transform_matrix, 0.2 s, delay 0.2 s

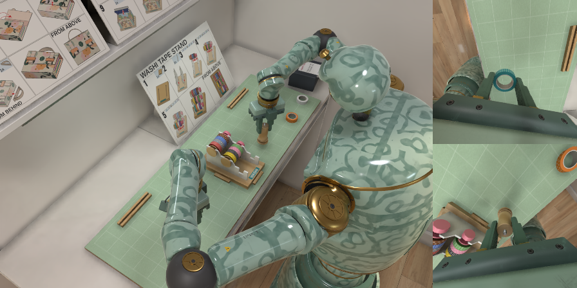R 402 -151 103, 0 0 -100, -59 -80 0, 28. L 403 288 135, -1 0 -100, 94 -34 -1, 44. Base. Camera 36 753 1048, 36 -58 -73, -85 -53 0
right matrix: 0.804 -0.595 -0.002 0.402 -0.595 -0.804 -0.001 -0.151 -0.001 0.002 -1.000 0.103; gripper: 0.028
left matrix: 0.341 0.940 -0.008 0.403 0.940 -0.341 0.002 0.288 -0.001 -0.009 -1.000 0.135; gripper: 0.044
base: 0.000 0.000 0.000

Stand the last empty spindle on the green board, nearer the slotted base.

right matrix: 0.803 -0.597 -0.002 0.404 -0.597 -0.803 -0.001 -0.150 -0.001 0.002 -1.000 0.080; gripper: 0.000
left matrix: 0.341 0.940 -0.009 0.403 0.940 -0.341 0.002 0.288 -0.001 -0.009 -1.000 0.135; gripper: 0.034
